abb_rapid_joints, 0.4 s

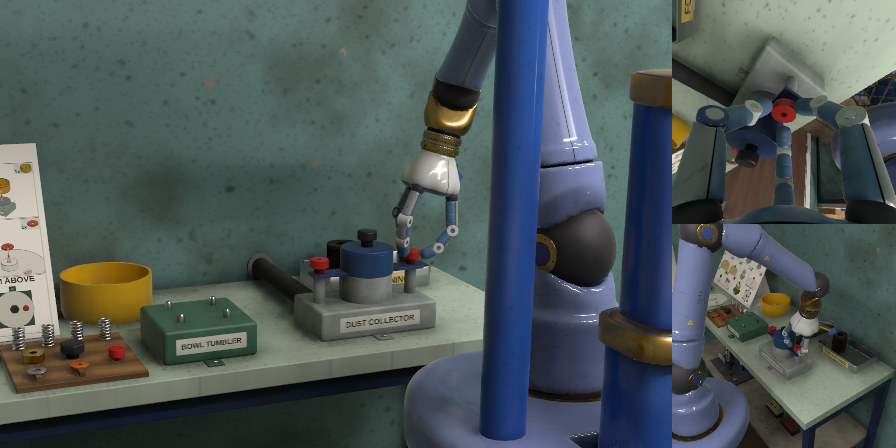R joints -19 12 -27 116 25 58 149, 438 31 117, 0 27 -96, -99 -15 -4, 31, tips 0 -23 146, 19 11 145, -23 13 147. Torso joints 441. Base. Camera -1069 747 521, 91 -36 -22, -36 -93 1
MoveAbsJ [-18.6,12.3,-26.8,115.9,24.8,58.1,148.8], vmax, fine, tool0;
g_MoveTo 30.9;
Set_thumb [0.0,-22.6,145.8];
Set_index [18.6,11.0,145.0];
Set_middle [-22.7,12.9,147.2];
Set_torso [441.3];
Set_base [0.0,0.0,0.0];

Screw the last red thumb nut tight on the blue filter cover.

MoveAbsJ [-12.2,11.4,-20.1,115.4,23.2,58.5,94.7], vmax, fine, tool0;
g_MoveTo 32.5;
Set_thumb [0.0,-23.6,145.8];
Set_index [20.2,11.5,146.0];
Set_middle [-22.0,13.2,147.2];
Set_base [0.2,0.0,0.0];
